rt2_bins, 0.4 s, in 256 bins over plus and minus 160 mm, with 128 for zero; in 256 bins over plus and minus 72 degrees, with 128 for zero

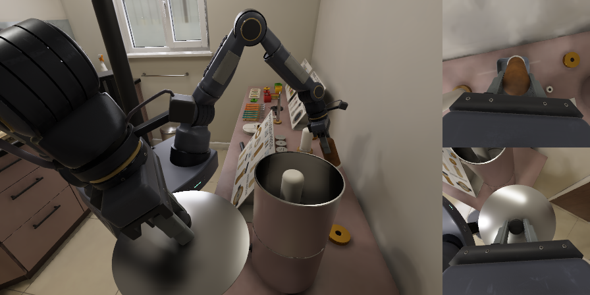R 468 -216 1202, 18 33 -93, 88 -48 0, 31. L 485 479 985, 41 9 -91, 20 -98 0, 51. Base. Camera 651 -326 1445, -57 64 -52, 76 64 -5

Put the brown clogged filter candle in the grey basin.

0 128 128 128 128 128 128 255 125 127 84 128 128 128 147 128 128 128
